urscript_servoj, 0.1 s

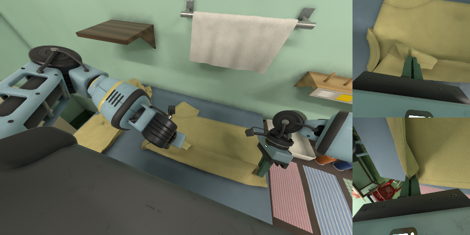R joints 118 41 -115 99 -65 86 -40, 394 -228 48, -54 0 -84, 84 1 -54, 3. L joints 117 34 -111 135 53 -81 101, 402 121 69, 40 -1 -91, -9 -99 -4, 3. Torso joints 415. Base. Head 20 52. Camera 180 26 516, 58 21 -78, 35 -94 0
servoj([2.0647, 0.7160, -2.0118, 1.7257, -1.1290, 1.4964, -0.6895]) # right
rq_move(249) # right
servoj([2.0486, 0.5978, -1.9366, 2.3555, 0.9226, -1.4108, 1.7697]) # left
rq_move(248) # left
set_torso([0.415])
set_base([0.000, 0.000, 0.0000])
set_head([0.3525, 0.9004])

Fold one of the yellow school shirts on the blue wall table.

servoj([2.0868, 0.7389, -2.0119, 1.7937, -1.1581, 1.4709, -0.6420]) # right
rq_move(255) # right
servoj([2.0830, 0.6108, -1.8911, 2.3540, 1.0556, -1.4085, 1.7215]) # left
rq_move(249) # left
set_head([0.3512, 0.8984])
